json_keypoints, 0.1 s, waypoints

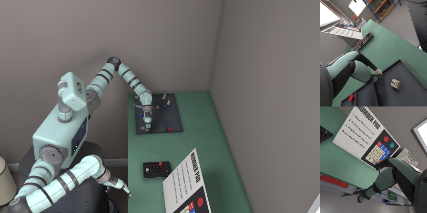R 420 -282 224, 0 0 -100, 100 0 0, 81, tips 13 -10 103, 18 89 104, 3 90 105. L 399 324 41, 1 -5 -100, -43 90 -5, 5, tips 13 -25 105, 13 -49 105, 6 -37 53. Camera 722 -985 1331, -14 76 -63, 98 21 3
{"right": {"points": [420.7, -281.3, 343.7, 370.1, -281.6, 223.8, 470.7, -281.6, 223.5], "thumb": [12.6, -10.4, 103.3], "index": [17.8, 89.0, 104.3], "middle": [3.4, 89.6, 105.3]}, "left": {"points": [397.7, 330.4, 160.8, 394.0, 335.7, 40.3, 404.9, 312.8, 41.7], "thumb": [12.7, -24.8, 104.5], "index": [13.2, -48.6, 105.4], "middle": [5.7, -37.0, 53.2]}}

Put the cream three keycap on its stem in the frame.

{"right": {"points": [420.2, -282.1, 343.5, 369.5, -282.1, 223.6, 470.1, -282.1, 223.4], "thumb": [12.6, -10.3, 103.3]}, "left": {"points": [439.5, 227.8, 160.8, 438.0, 230.0, 40.4, 445.7, 211.5, 41.6], "thumb": [13.7, -34.2, 101.9], "index": [15.1, -40.5, 102.4], "middle": [5.7, -37.0, 53.1]}}
